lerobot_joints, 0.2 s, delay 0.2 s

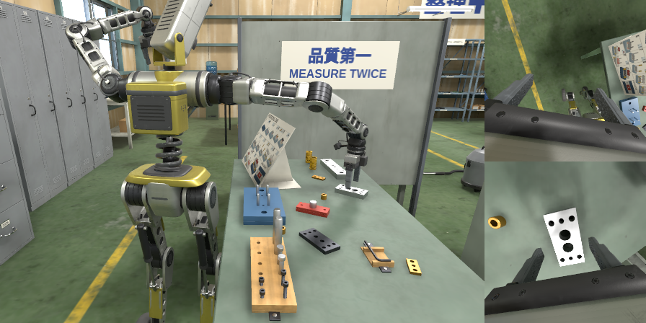R joints 96 99 -130 65 -75 59 -101, 200 -689 55, 0 0 -100, 89 -46 0, 82. L joints 153 47 -113 98 -54 94 32, 394 209 521, 28 -9 -96, -30 -96 0, 110. Torso joints 470. Base. Camera -1036 -467 509, 94 18 -30, 19 -98 0
{"right_j1.pos": 95.5, "right_j2.pos": 99.4, "right_j3.pos": -129.9, "right_j4.pos": 64.7, "right_j5.pos": -74.5, "right_j6.pos": 58.8, "right_j7.pos": -101.1, "right_grip.pos": 74, "left_j1.pos": 152.9, "left_j2.pos": 46.6, "left_j3.pos": -113.0, "left_j4.pos": 98.5, "left_j5.pos": -54.4, "left_j6.pos": 94.3, "left_j7.pos": 31.6, "left_grip.pos": 100, "t1.pos": 470.2, "forward.pos": 0.0, "left.pos": 0.0, "turn_left.pos": 0.0}

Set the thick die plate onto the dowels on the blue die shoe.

{"right_j1.pos": 92.5, "right_j2.pos": 92.3, "right_j3.pos": -141.1, "right_j4.pos": 59.4, "right_j5.pos": -60.1, "right_j6.pos": 49.7, "right_j7.pos": -106.4, "right_grip.pos": 74, "left_j1.pos": 152.9, "left_j2.pos": 46.6, "left_j3.pos": -113.0, "left_j4.pos": 98.5, "left_j5.pos": -54.4, "left_j6.pos": 94.3, "left_j7.pos": 31.6, "left_grip.pos": 100, "t1.pos": 470.2, "forward.pos": 0.0, "left.pos": 0.0, "turn_left.pos": 0.0}
